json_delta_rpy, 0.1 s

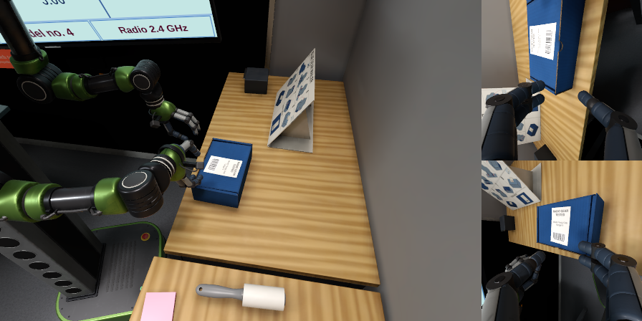R 499 -111 179, 43 52 -74, -16 -76 -63, 50, tips 0 -34 146, 12 33 147, -12 33 147. L 484 99 119, 66 -29 -70, -64 27 -72, 50, tips 0 34 145, 12 -33 146, -12 -34 147. Base. Camera 533 -634 750, 12 67 -73, 98 -18 0

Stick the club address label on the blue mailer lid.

{"right": {"position": {"x": -0.5, "y": -0.5, "z": 0.4}}, "left": {"position": {"x": -0.6, "y": 0.3, "z": -0.2}}}
